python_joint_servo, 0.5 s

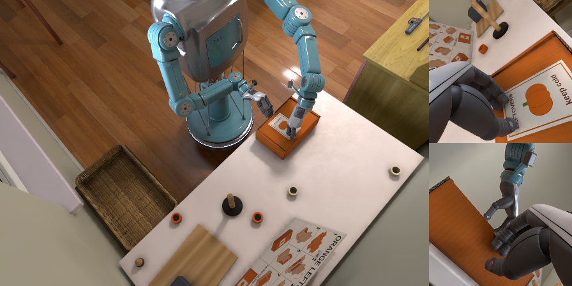R joints 28 20 -79 103 111 86 -93, 464 -70 852, 81 -18 -56, 57 0 82, 15, tips 15 32 125, 21 61 125, 4 61 125. L joints 83 -3 -81 41 91 -52 -38, 605 -77 892, 7 2 -100, -29 96 0, 24, tips 15 -27 124, 21 -67 125, 4 -66 125. Torso joints 292. Base. Camera 873 -633 2021, -37 23 -90, 69 71 -11
right.servo_j([0.487, 0.352, -1.378, 1.797, 1.935, 1.498, -1.619])
right.gripper.move(0.015)
right.move_thumb(0.015, 0.032, 0.125)
right.move_index(0.021, 0.061, 0.125)
right.move_middle(0.004, 0.061, 0.125)
left.servo_j([1.450, -0.057, -1.411, 0.718, 1.588, -0.912, -0.657])
left.gripper.move(0.024)
left.move_thumb(0.015, -0.027, 0.124)
left.move_index(0.021, -0.067, 0.125)
left.move_middle(0.004, -0.066, 0.125)
torso.move(0.292)
base.move(0.000, 0.000, 0.000)

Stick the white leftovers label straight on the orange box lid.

right.servo_j([0.490, 0.383, -1.377, 1.819, 1.941, 1.478, -1.611])
left.servo_j([1.437, 0.022, -1.453, 0.919, 1.522, -0.896, -0.527])
left.gripper.move(0.029)
left.move_thumb(0.015, -0.028, 0.125)
left.move_index(0.021, -0.075, 0.127)
left.move_middle(0.004, -0.067, 0.125)
